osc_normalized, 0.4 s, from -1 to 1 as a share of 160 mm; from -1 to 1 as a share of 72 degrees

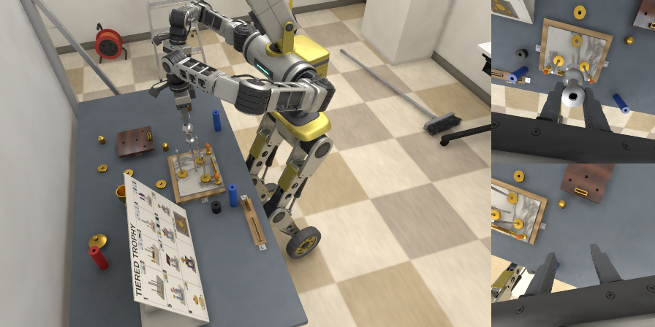R 335 -288 292, 28 9 -95, 30 -95 0, 50. L 423 -11 303, 0 0 -100, -27 -96 0, 29. Base. Camera 735 944 1106, -34 -60 -73, -85 52 -4

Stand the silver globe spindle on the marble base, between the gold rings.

[0.000, 0.000, 0.000, 0.000, 0.000, 0.000, 0.09, 0.001, 0.001, -0.057, 0.000, 0.000, 0.000, 0.65, 0.000, 0.000, 0.000]
